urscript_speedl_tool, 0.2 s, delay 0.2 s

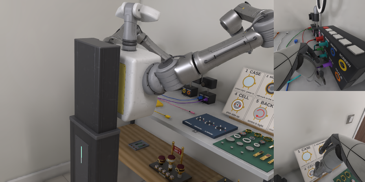R 553 259 1496, 6 81 58, 99 0 -10, 15, tips 16 28 122, 18 73 123, 6 47 80, -11 44 71. L 231 627 2013, 42 84 33, 62 0 -78, 16, tips 16 -28 122, 17 -73 124, 7 -47 80, -11 -43 71. Base. Camera 655, 2 32 95, 100 -6 0

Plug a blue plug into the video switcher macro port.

speedl(in_tool([0.047, -0.133, 0.154, 0.16, 0.00, -0.21]), a=5) # right
rq_move(212) # right
set_thumb([0.000, 0.000, 0.000]) # right
set_index([0.000, 0.000, 0.000]) # right
set_middle([0.000, 0.000, 0.000]) # right
set_ring([0.000, 0.000, 0.000]) # right
speedl(in_tool([-0.002, -0.026, -0.162, 0.08, 0.04, -0.15]), a=5) # left
rq_move(215) # left
set_thumb([0.000, 0.000, 0.000]) # left
set_index([0.000, 0.000, 0.000]) # left
set_middle([0.000, 0.000, 0.000]) # left
set_ring([0.000, 0.000, 0.000]) # left
set_base([0.000, 0.000, 0.00])
